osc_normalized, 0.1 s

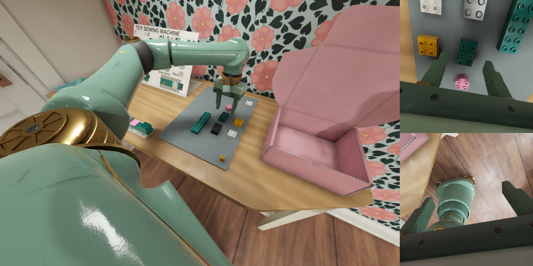R 457 -227 229, 0 0 -100, 0 -100 0, 110. L 538 327 66, -1 0 -100, -29 96 0, 58. Base. Head 49 49. Camera 159 59 424, 43 50 -75, 75 -66 0

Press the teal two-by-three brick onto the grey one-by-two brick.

[0.000, 0.000, 0.000, 0.000, 0.000, 0.000, -1.00, 0.001, -0.002, -0.004, 0.000, -0.008, 0.001, -0.05, 0.000, 0.000, 0.000, 0.000, 0.000]
